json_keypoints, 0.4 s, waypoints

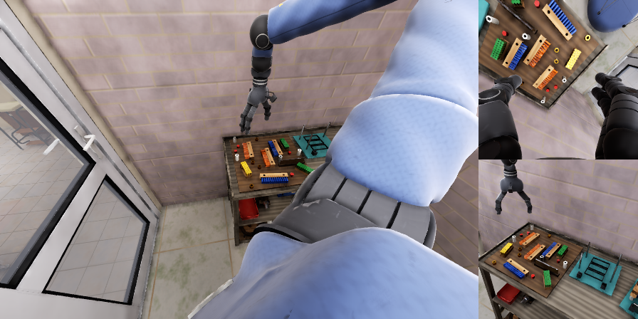R 523 -614 313, 0 0 -100, 3 100 0, 137, tips 0 -81 177, 15 79 179, -15 79 179. Base. Head -46 44. Camera 111 -66 735, 49 -51 -70, -72 -69 0
{"arm": {"points": [523.6, -614.4, 433.4, 520.7, -692.2, 313.0, 525.7, -535.5, 313.7], "thumb": [0.0, -80.6, 177.0], "index": [15.2, 78.7, 178.6], "middle": [-15.2, 78.7, 178.6]}, "base": [0.0, 0.0, 0.000], "head": [-0.803, 0.776]}

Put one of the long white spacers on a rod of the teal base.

{"arm": {"points": [483.5, -670.7, 347.0, 470.8, -735.2, 227.0, 495.1, -606.2, 227.0], "thumb": [0.0, -69.8, 176.8], "index": [15.2, 60.5, 178.2], "middle": [-15.2, 60.6, 178.2]}, "base": [0.1, 0.2, 0.000]}
